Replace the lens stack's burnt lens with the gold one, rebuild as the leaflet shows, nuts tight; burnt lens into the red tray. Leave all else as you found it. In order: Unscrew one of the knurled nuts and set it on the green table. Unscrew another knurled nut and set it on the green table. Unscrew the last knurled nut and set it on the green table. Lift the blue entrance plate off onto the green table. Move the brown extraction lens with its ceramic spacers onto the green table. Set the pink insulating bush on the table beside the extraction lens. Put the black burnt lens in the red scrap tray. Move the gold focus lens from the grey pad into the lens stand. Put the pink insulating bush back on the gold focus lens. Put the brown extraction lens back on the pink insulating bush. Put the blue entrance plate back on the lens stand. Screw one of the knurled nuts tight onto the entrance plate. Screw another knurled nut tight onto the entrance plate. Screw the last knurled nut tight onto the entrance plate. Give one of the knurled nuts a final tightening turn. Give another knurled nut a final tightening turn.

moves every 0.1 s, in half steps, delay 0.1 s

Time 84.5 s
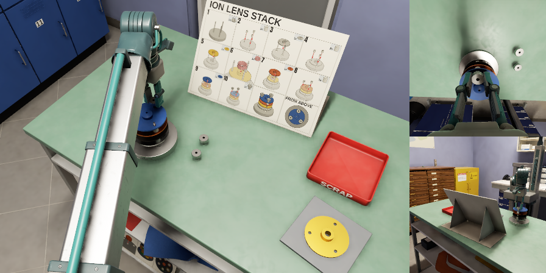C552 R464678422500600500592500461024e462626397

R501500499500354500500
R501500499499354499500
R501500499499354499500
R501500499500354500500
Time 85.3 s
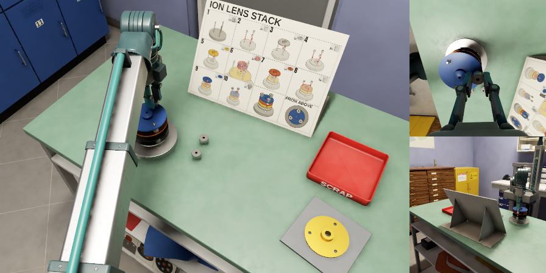C552 R464678422500600500536500593024e462626397

R501500499500354500500
R501500499501354499500
R501500499501354499500
R500500500500354500500
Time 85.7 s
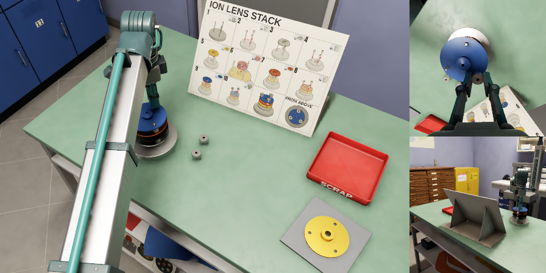C552 R464678422500600500458500591024e462626397

R501500501500362500510
R501500501500398500500
hold
R500500500
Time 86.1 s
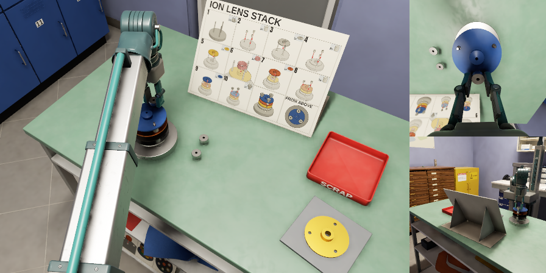C552 R464678422500600500408500538032e462626398

R499500499500500500500
R500500500500544500500
R500500500500592500500
R500500500500628500500
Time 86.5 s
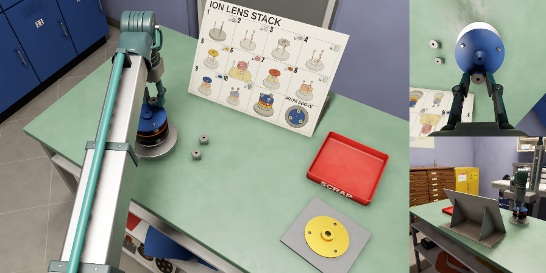C552 R464678422500600500406500534034e462626397

R500500500500644500500
R500500500500650500500
R500500500500652500500
R500500500500652500500
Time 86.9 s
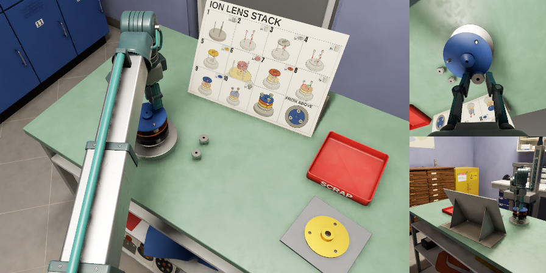C552 R464678422500600500452500588034e462626397

R500500500500652500500
R500500500500652500500
R500500500500654500500
R500500500500654500500
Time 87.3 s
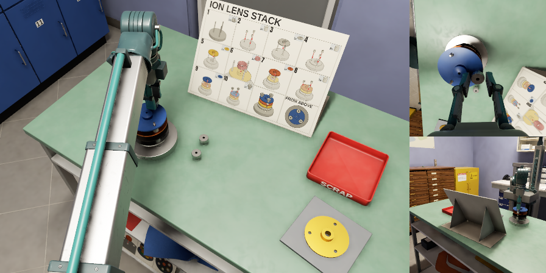C552 R464678422500600500533500594034e462626397

R500500500500654500500
R500500500500652500500
R500500500500652500500
R500500500500652500500
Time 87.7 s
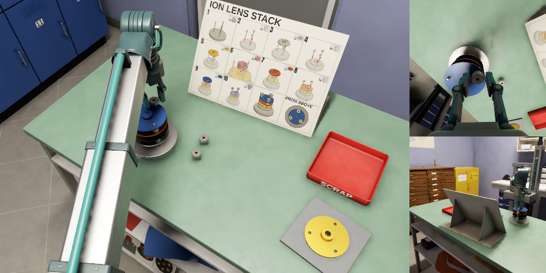C552 R464678422500600500592500538034e462626397

R500500500500652500500
R500500500500652500500
R500500500500652500500
R500500500500654500500
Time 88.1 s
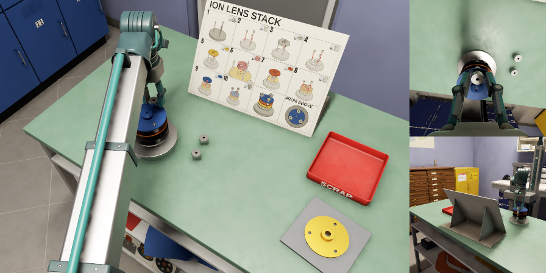C552 R464678422500600500590500457034e462626397

R500500500500654500500
R500500500500654500500
R500500500500652500500
R500500500501652501500
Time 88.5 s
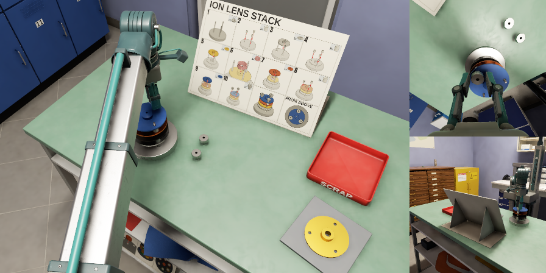C552 R464678422500600500528500404034e462626398

R500500500501652501500
R500500500500652500500
R500500500500652500500
R500500500500652500500
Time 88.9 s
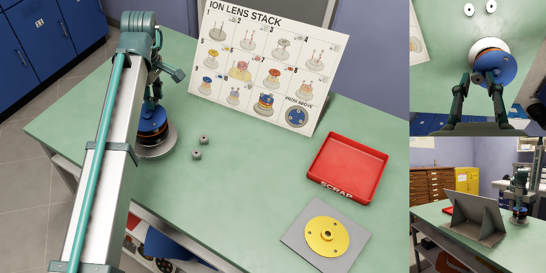C552 R464678422500600500448500415034e462626397

R500500500500646500500
R500500500500606500500
R500500500500562500500
hold
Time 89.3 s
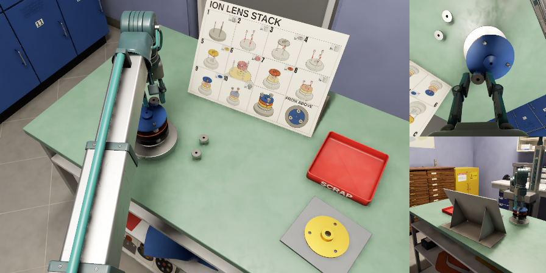C552 R464678422500600500403500476034e462626397

R500500500500508500488
hold
hold
hold
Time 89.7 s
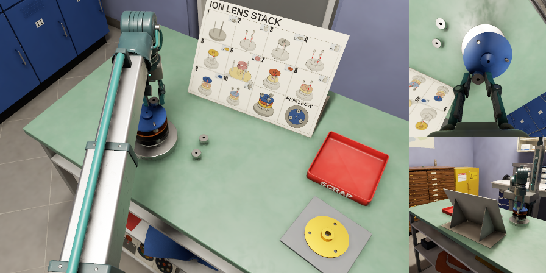C552 R464678422500600500401500487025e462626397

hold
R500500500500500500496
hold
hold
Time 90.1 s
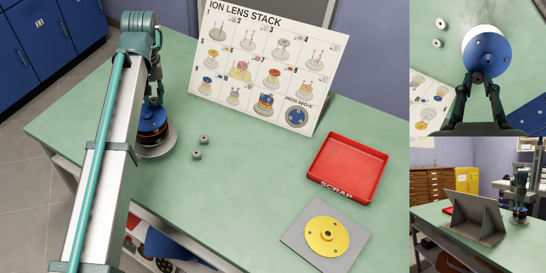C552 R464678422500600500401500487024e462626397

R500500500500454500500
R500500500500406500500
R500500500500368500500
R500500500500354500500
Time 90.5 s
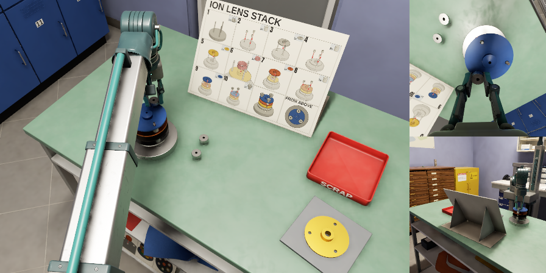C552 R464678422500600500405500469024e462626397

R500500500500350500500
R500500500500348500500
R500500500500348500500
R500500500500348500500
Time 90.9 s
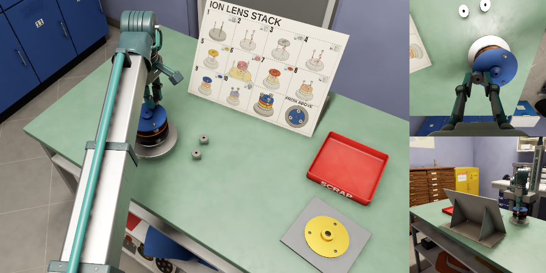C552 R464678422500600500457500410024e462626398

R500500500500348500500
R500500500500346500500
R500500500500346500500
R500500500500346500500
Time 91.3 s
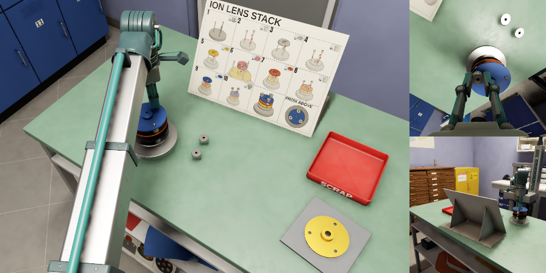C552 R464678422500600500538500408024e462626398

R500500500500348500500
R500500500500348500500
R500500500500348500500
R500500500500346500500
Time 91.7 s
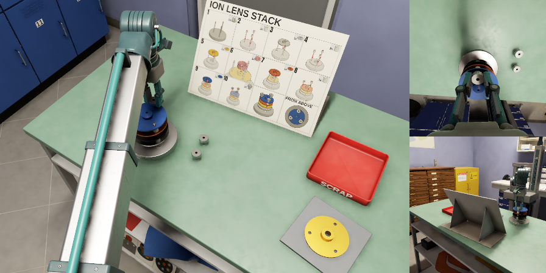C552 R464678422500600500594500467024e462626398

R500500500500346500500
R500500500500346500500
R500500500500348500500
R500500500500348500500
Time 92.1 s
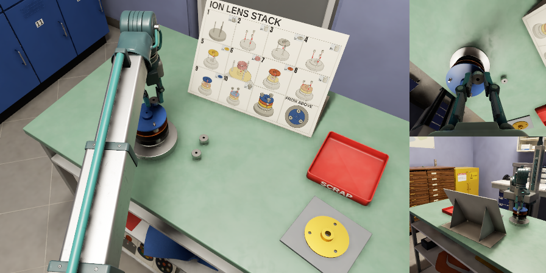C552 R464678422500600500588500548024e462626397

R500500500500348500500
R500500500500348500500
R500500500500348500500
R500500500500346500500
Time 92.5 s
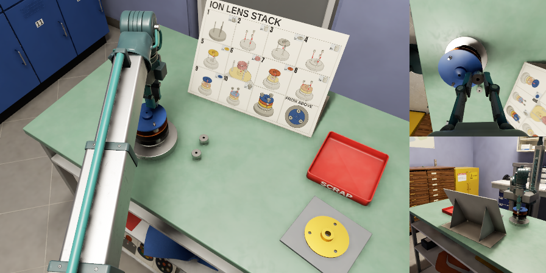C552 R464678422500600500524500597024e462626397

R500500500500346500500
R500500500500346500500
R500500500500348500500
R500500500500356500510
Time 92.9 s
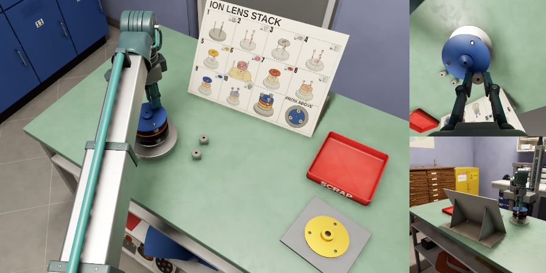C552 R464678422500600500443500582024e462626397

R500500500500394500500
R500500500500438500500
hold
R500500500500500500500
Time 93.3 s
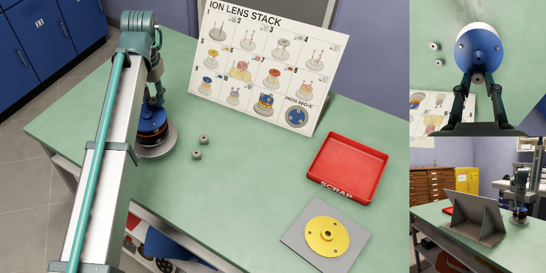C552 R464678422500600500405500532034e462626397

R500500500500544500500
R500500500500592500500
R500500500500628500500
R500500500500644500500
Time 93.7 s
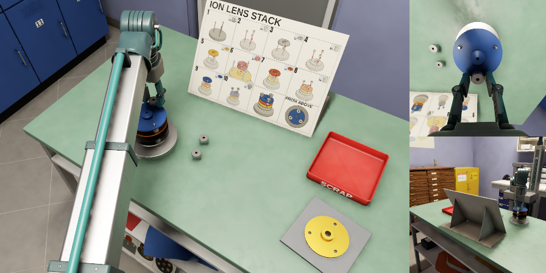C552 R464678422500600500411500546034e462626397

R500500500500650500500
R500500500500652500500
R500500500500652500500
R500500500500652500500
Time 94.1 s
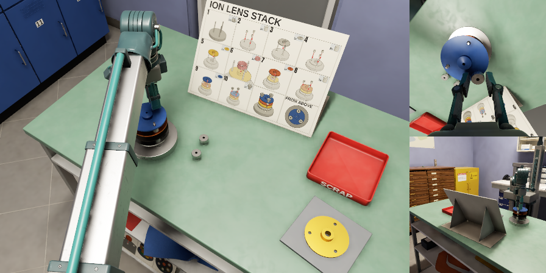C552 R464678422500600500472500596034e462626397

R500500500500652500500
R500500500500654500500
R500500500500654500500
R500500500500654500500
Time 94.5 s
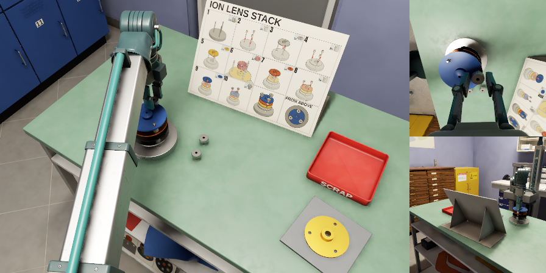C552 R464678422500600500552500585034e462626397

R500500500500652500500
R500500500500652500500
R500500500500652500500
R500500500500652500500
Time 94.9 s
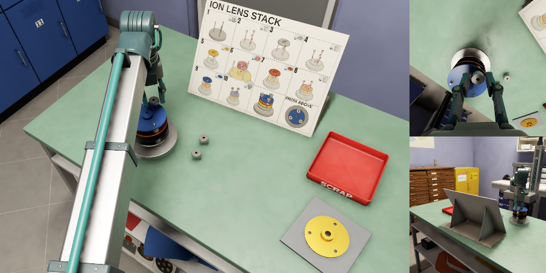C552 R464678422500600500598500518034e462626397

R500500500500652500500
R500500500500652500500
R500500500500654500500
R500500500500654500500
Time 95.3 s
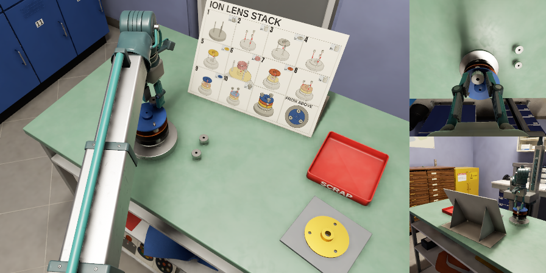C552 R464678422500600500580500439034e462626397

R500500500501654501500
R500500500501652501500
R500500500500652500500
R500500500500652500500
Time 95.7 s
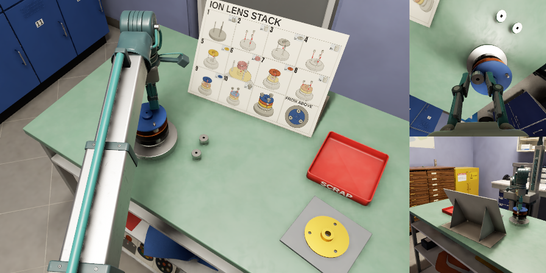C552 R464678422500600500508500400034e462626397

R500500500500652500500
R500500500500652500500
R500500500500652500500
R500500500500646500500
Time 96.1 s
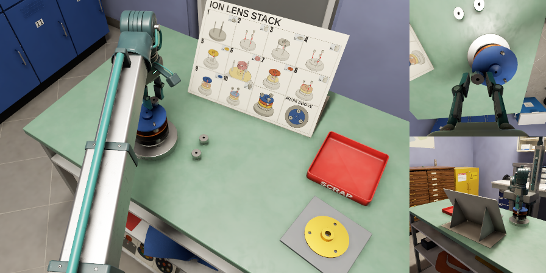C552 R464678422500600500431500427034e462626397

R500500500500606500500
R500500500500562500500
hold
R500500500500508500487
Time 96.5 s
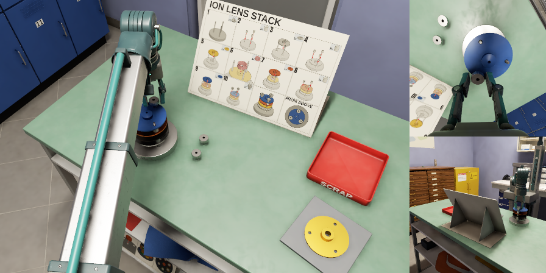C552 R464678422500600500401500483034e462626397

hold
hold
hold
hold
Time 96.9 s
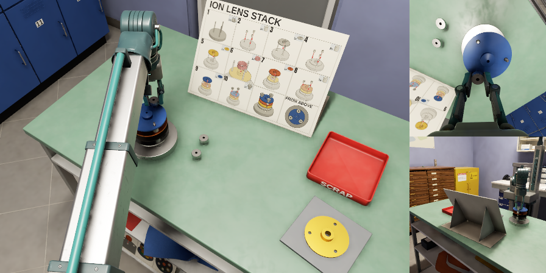C552 R464678422500600500401500487025e462626397

R500500500500500500495
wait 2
R500500500500454500500
R500500500500406500500
R500500500500368500500
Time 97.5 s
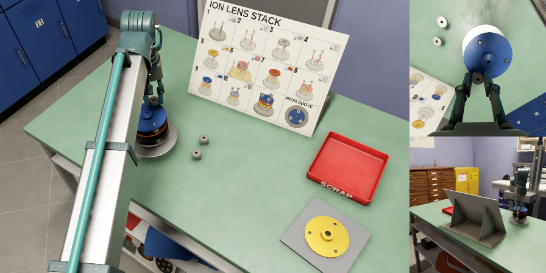C552 R464678422500600500403500477025e462626398

R500500500500354500500
R500500500500350500500
R500500500500348500500
R500500500500348500500
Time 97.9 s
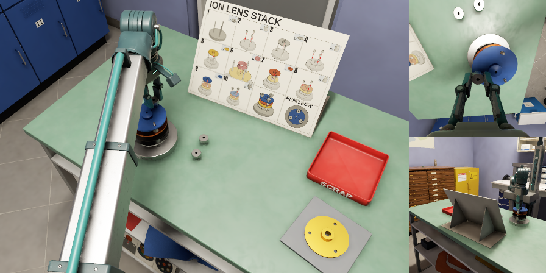C552 R464678422500600500448500415025e462626398

R500500500500346500500
R500500500500346500500
R500500500500346500500
R500500500500348500500
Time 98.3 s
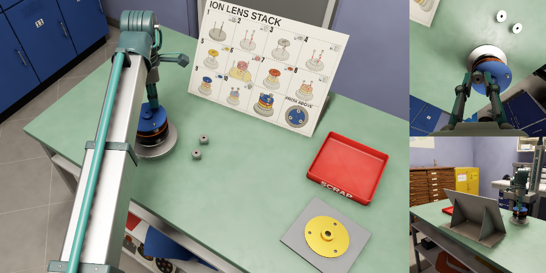C552 R464678422500600500529500404025e462626398

R500500500500348500500
R500500500500348500500
R500500500500348500500
R500500500500348500500
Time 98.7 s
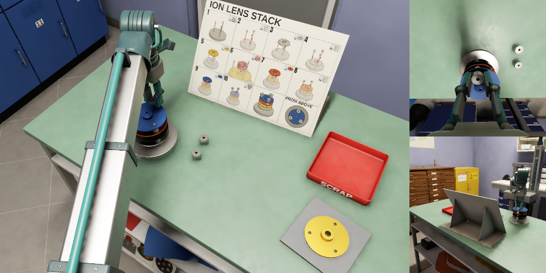C552 R464678422500600500590500457025e462626397

R500500500500346500500
R500500500500346500500
R500500500500346500500
R500500500500348500500
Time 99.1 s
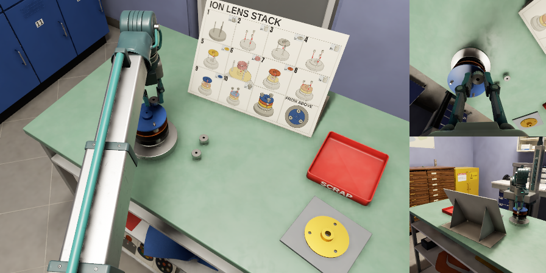C552 R464678422500600500592500538025e462626397

R500500500500348500500
R500500500500348500500
R500500500500348500500
R500500500500346500500
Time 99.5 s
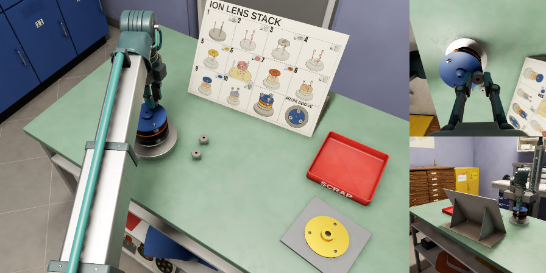C552 R464678422500600500534500594025e462626397

R500500500500346500500
R500500500500346500500
R500500500500348500500
R500500500500348500500
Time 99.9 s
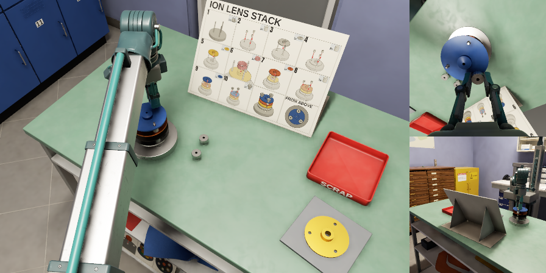C552 R464678422500600500452500588025e462626397

R500500500500356500510
R500500500500394500509
R500500500500438500500
hold
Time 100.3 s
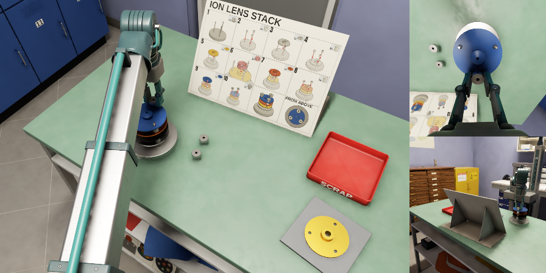C552 R464678422500600500406500535027e462626397

hold
hold
R500500500500508500500
R500500500500546500500
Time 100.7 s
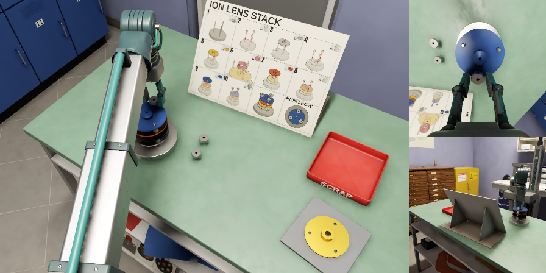C552 R464678422500600500404500528034e462626397

R500500500500592500500
R500500500500628500500
R500500500500644500500
R500500500500650500500
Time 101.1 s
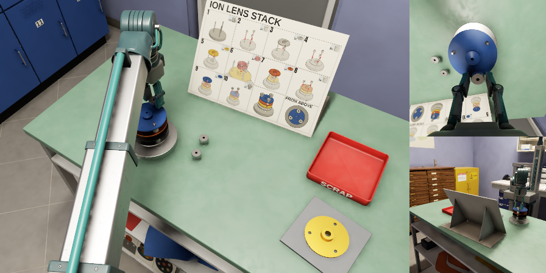C552 R464678422500600500428500569034e462626397

R500500500500652500500
R500500500500652500500
R500500500500652500500
R500500500500652500500
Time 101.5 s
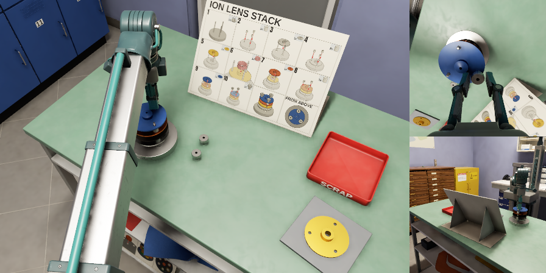C552 R464678422500600500503500600034e462626397

R500500500500654500500
R500500500500654500500
R500500500500654500500
R500500500500652500500
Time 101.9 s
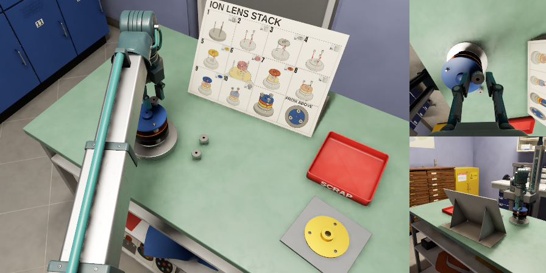C552 R464678422500600500576500565034e462626397

R500500500500652500500
R500500500500652500500
R500500500500652500500
R500500500500652500500
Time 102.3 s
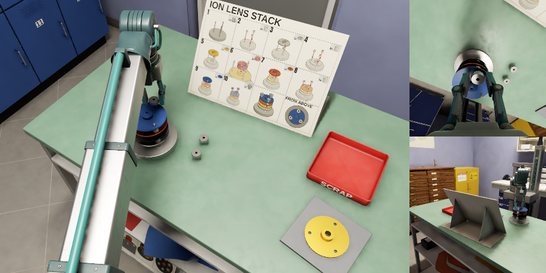C552 R464678422500600500599500487034e462626397

R500500500500652500500
R500500500501654501500
R500500500501654501500
R500500500501654501500
